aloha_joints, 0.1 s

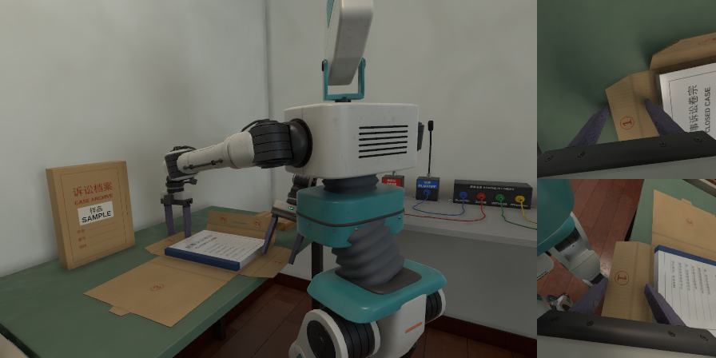R joints 95 4 -122 120 -116 30 2, 223 124 15, -13 51 -85, 83 53 19, 84. L joints 78 29 -82 40 -98 86 -50, 606 339 18, -6 1 -100, -88 -48 5, 84. Torso joints 328. Base. Camera -534 579 407, 86 -49 -17, -50 -87 -3
[1.360, 0.503, -1.440, 0.697, -1.711, 1.509, -0.878, 0.66, 1.657, 0.065, -2.130, 2.088, -2.025, 0.519, 0.042, 0.66, 0.328, 0.000, 0.000, 0.000]

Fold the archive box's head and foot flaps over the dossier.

[1.353, 0.506, -1.446, 0.716, -1.718, 1.506, -0.866, 0.66, 1.660, 0.061, -2.131, 2.078, -2.012, 0.513, 0.031, 0.66, 0.328, 0.000, 0.000, 0.000]
